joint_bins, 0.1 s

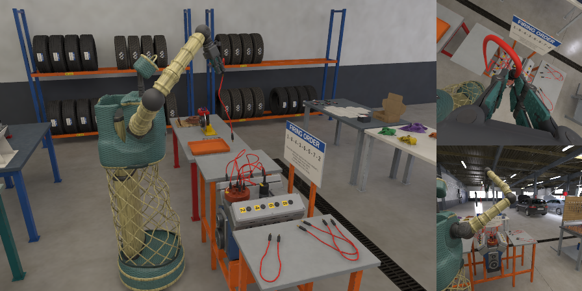R joints 143 52 90 93 -61 -102 20, 606 -274 855, 39 22 -89, 50 -86 0, 15. Torso joints 827. Base. Camera 677 -2180 1128, -4 93 -37, 100 4 -1

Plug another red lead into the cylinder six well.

128 128 128 128 128 128 128 2 128 128 128 117
